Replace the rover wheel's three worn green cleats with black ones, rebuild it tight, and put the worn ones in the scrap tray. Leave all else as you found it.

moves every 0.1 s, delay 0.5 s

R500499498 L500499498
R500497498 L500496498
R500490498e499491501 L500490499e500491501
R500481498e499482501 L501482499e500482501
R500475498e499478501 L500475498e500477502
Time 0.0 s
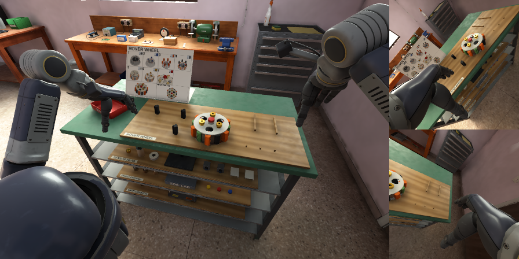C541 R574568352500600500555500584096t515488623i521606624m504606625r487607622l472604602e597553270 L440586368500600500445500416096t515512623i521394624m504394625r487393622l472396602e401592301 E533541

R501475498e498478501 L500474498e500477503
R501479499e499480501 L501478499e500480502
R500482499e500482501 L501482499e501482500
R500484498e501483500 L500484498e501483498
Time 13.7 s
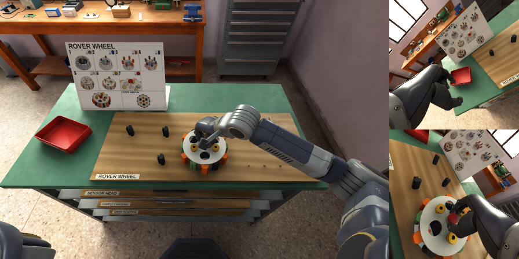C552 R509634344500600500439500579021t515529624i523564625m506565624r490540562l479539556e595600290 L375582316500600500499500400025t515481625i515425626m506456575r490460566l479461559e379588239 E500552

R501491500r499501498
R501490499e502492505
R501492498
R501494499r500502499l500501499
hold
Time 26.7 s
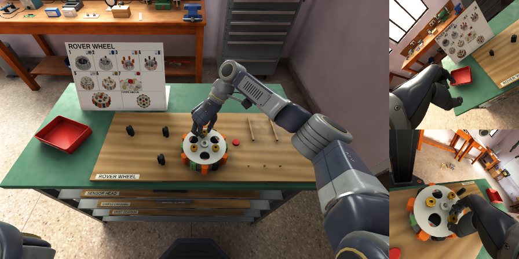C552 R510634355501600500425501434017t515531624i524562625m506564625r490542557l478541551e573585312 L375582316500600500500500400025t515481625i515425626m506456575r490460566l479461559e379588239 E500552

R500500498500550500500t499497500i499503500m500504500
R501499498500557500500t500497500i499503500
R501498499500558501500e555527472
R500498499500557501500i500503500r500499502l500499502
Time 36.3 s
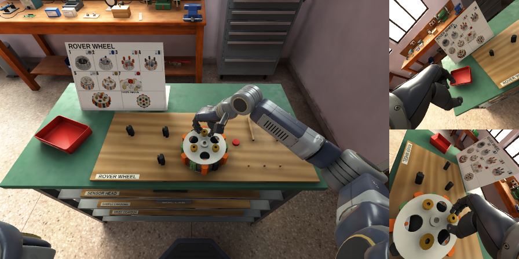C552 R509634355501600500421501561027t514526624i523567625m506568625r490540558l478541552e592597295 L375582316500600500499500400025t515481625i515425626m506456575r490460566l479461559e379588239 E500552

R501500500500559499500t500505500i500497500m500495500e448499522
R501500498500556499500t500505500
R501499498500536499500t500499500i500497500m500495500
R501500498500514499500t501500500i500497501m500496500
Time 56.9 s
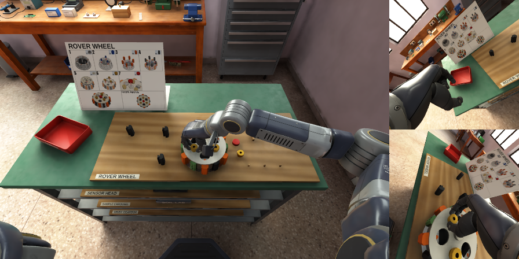C552 R499634338501600500409501541018t516530624i524563625m506564625r491540559l479540553e596582301 L375582316500600500500500400025t515481625i515425626m506456575r490460566l479461559e379588239 E500552

R499499500499442500500e445486526
R499499499499441501500e441480523
R498499499500440501500
R498498499500455500500t499511497i499496499m500495498e452486510
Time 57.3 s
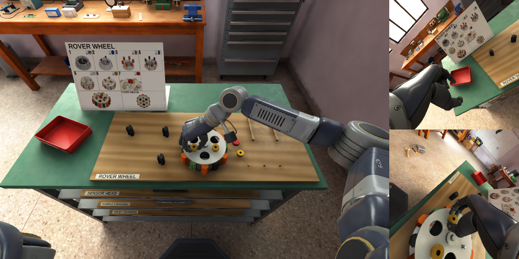C552 R499634338501600500402501480018t516530624i524563625m506564625r490541556l479541552e589582306 L375582316500600500500500400025t515481625i515425626m506456575r490460566l479461559e379588239 E500552

Rt500501500i500500501m500500501
R499499498499510500500t500499500i500501500m500501500
R499499498500537500500t499498500i500502500m500503500e533509494
R500500498500553500500t499498499i500503499m500503499
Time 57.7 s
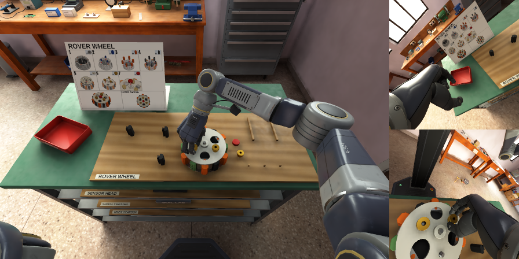C552 R500634338500600500451500413018t516530624i524562624m506564625r490543555l478542551e568576316 L375582316500600500499500400025t515481625i515425626m506456575r490460566l479461559e379588239 E500552

R501499498500558501500e556515481
R501498498500558501500t500499500m500501500e555509477
R501499498500556501500t500498500r500498502l500499502
R500499498500552501500r500498504l500498503e538500479
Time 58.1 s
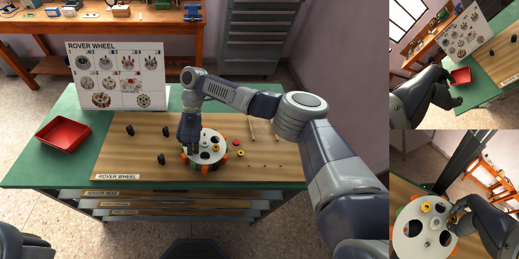C552 R500634338500600500480500402021t517528624i524564625m506565625r490543555l478542551e560573318 L375582315500600500500500400025t515481625i515425626m506456575r490460566l479461559e379588239 E500552

R500498499500546501500t500499501i499501501m500501501l500499503
R500499499500541501500r500499507l501498505
R500500498500538501500i500501500l500500503e511503491
R501500498500538500500i500501500l500500503e503526488
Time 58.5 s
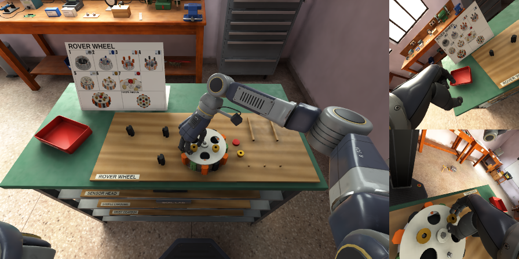C552 R499634338501600500414501449026t516526624i524567624m506568624r490543555l478542551e582578311 L375582315500600500499500400025t515481625i515425626m506456575r490460566l479461559e379588238 E500552

R501499499500539500500t499500500r500500502l500500502e495535489
R501499500500541500500r500500502
R500499500500545500500
R500500500500549499500l501500501
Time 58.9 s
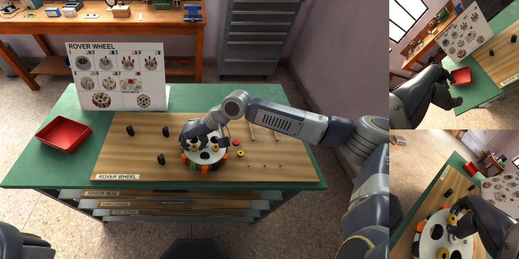C552 R499634338500600500402500519029t516525624i524568625m506569625r490541560l478540555e595577304 L375582316500600500500500400025t515481625i515425626m506456575r490460566l479461559e379588239 E500552

R501500499500553499500
R501500499501556499500t500505500i500496500m500495500l501499501e447516515
R501500499500558499500t500506500i500495500m500494500
R502500499500555499500t500506500i500495500m500494500e442509510
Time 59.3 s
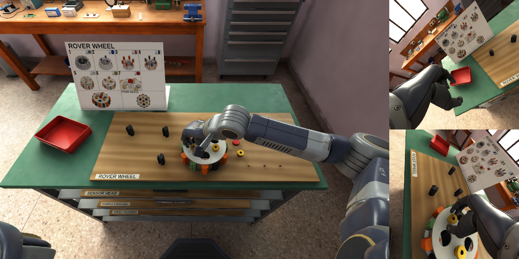C552 R499634338500600499435500576029t515525625i524569625m506569626r490540565l478540558e592590300 L375582316500600500499500400025t515481625i515425626m506456575r490460566l479461559e379588239 E500552

R502501498500534498500t501501499i500495500m500496499
R502501498500512498500t501506498i500499499
Rt502514495i499496498m500492496r500500497l500501498
R502500497t502523493i499493497m499489495l500500497
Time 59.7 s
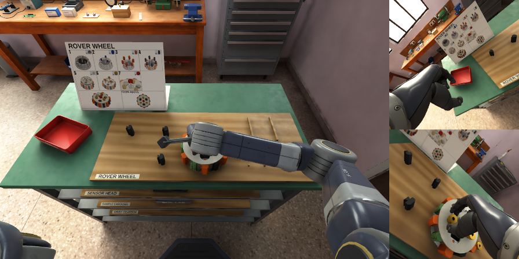C552 R499634338499600500500500600027t515526625i524568625m506568626r490540566l479539559e577597304 L375582316500600500499500400025t515481625i515425626m506456575r490460566l479461559e379588239 E500552

Rt502523493i499491498m499488495r500500497
Rt501521493r500500497l501500498
R502500499499496500500i498491497r500500497l501501498
R502500499499476500500r500500497l501501498
